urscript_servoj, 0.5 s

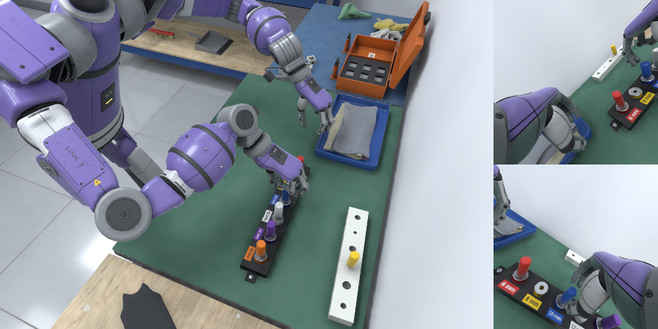R joints 76 21 -68 106 17 -88 70, 526 9 85, 7 3 -100, 100 0 7, 34, tips 15 22 124, 24 72 125, 6 72 125, -10 40 66. L joints 74 64 -60 113 47 -54 38, 527 235 102, 7 -2 -100, -96 26 -7, 35, tips 15 -22 124, 24 -72 125, 6 -72 125, -10 -40 66. Torso joints 437. Base. Camera 648 -516 731, -27 63 -73, 92 40 0
servoj([1.3301, 0.3627, -1.1896, 1.8418, 0.3018, -1.5393, 1.2135]) # right
rq_move(164) # right
set_thumb([0.015, 0.022, 0.124]) # right
set_index([0.024, 0.072, 0.125]) # right
set_middle([0.006, 0.072, 0.125]) # right
set_ring([-0.010, 0.040, 0.066]) # right
servoj([1.2865, 1.1149, -1.0533, 1.9708, 0.8216, -0.9430, 0.6607]) # left
rq_move(162) # left
set_thumb([0.015, -0.022, 0.124]) # left
set_index([0.024, -0.072, 0.125]) # left
set_middle([0.006, -0.072, 0.125]) # left
set_ring([-0.010, -0.040, 0.066]) # left
set_torso([0.437])
set_base([0.000, 0.000, 0.0000])

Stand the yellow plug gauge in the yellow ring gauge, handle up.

servoj([1.3681, 0.3634, -1.1845, 1.8648, 0.3387, -1.5765, 1.2169]) # right
set_ring([-0.010, 0.040, 0.065]) # right
set_index([0.024, -0.071, 0.125]) # left
set_middle([0.006, -0.071, 0.125]) # left
set_ring([-0.010, -0.041, 0.066]) # left
